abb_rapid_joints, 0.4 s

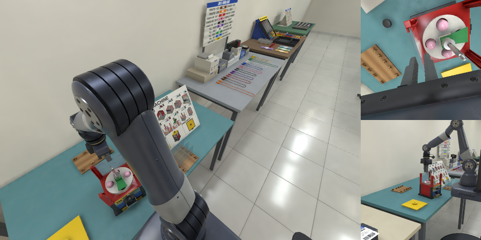R joints -5 27 95 0 58 108, 465 41 994, 0 1 -100, -98 21 1, 15. Torso joints 531. Base. Camera -4 92 1560, 47 -54 -70, -75 -66 0
MoveAbsJ [-5.5,27.1,95.4,0.4,57.7,107.5], vmax, fine, tool0;
g_MoveTo 14.9;
Set_torso [530.8];
Set_base [0.0,0.0,0.0];

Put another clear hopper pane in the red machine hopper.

MoveAbsJ [3.6,19.3,100.6,0.1,60.4,96.3], vmax, fine, tool0;
Set_base [0.1,-0.1,0.0];
